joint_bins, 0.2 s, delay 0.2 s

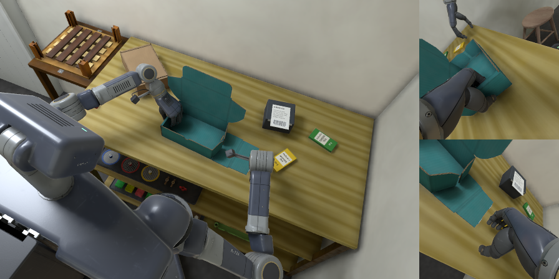R joints 76 61 -79 102 53 -80 12, 468 -348 61, -16 -9 -98, 98 9 -17, 56, tips 15 12 124, 21 82 125, 4 82 125, -13 83 122, -27 85 109. L joints 21 63 -66 57 90 -81 -72, 541 52 24, -1 0 -100, 16 99 0, 2, tips 19 -38 122, 20 -56 125, 3 -54 123, -12 -53 121, -28 -54 108. Torso joints 545. Base. Camera -66 -346 1053, 50 18 -85, 43 -90 7

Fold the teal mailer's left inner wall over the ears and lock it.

112 117 133 125 119 135 156 148 128 128 128 128 128 128 128 128 128 128 128 128 128 128 128 128 128 128 128 128 128 127 1 128 128 128 128 128 128 128 128 128 128 128 128 128 128 128 128 128 128 128
